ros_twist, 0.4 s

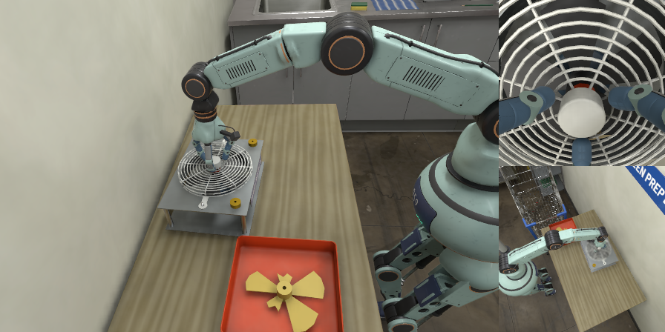R 665 -71 945, 0 0 -100, 84 54 0, 51, tips 0 -34 147, 29 17 146, -29 17 146. Base. Camera 449 660 1563, 11 -75 -65, -99 -9 -7

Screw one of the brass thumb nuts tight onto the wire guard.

twist: {linear: {x: -0.011, y: 0.019, z: 0.046}, angular: {x: 0.00, y: 0.00, z: 0.27}}
gripper: {position: 0.051}
thumb: {thumb_x: 0.000, thumb_y: 0.000, thumb_z: 0.000}
index: {index_x: 0.000, index_y: 0.000, index_z: 0.000}
middle: {middle_x: 0.000, middle_y: 0.000, middle_z: 0.000}
cmd_vel: {linear: {x: 0.000, y: 0.000}, angular: {z: 0.000}}
